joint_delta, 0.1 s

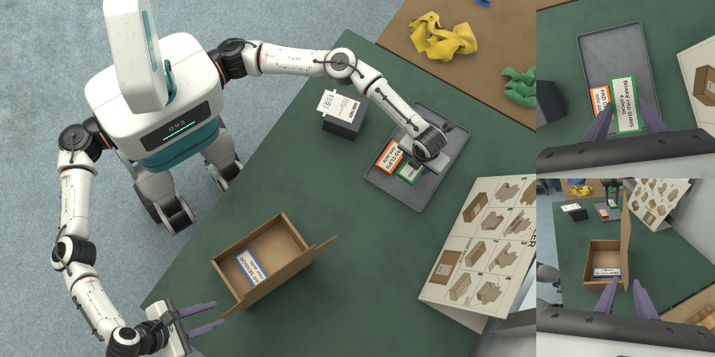R joints 97 29 -60 43 111 -98 -58, 617 -170 1027, 9 69 -72, 99 -15 -2, 34. L joints 113 43 -121 42 101 -95 102, 552 535 888, -7 18 -98, 95 31 -1, 57. Torso joints 216. Base. Camera 793 -111 2346, -28 17 -94, 54 84 -1

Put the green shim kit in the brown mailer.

R499501500501500501500500 L561528515604499476426498
